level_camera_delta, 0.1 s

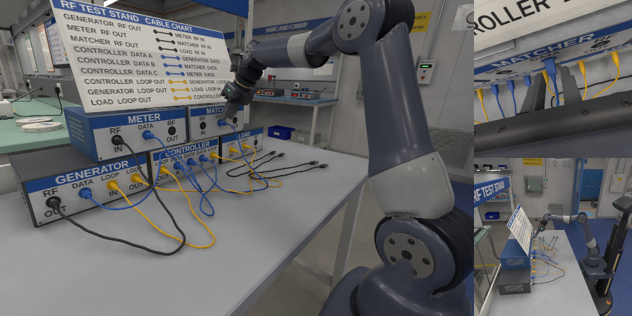R -31 125 811, -40 85 35, 67 1 74, 24. Base. Camera 319, 1 33 94, 100 -2 0

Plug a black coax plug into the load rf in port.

R544487487500514499500 B500500500
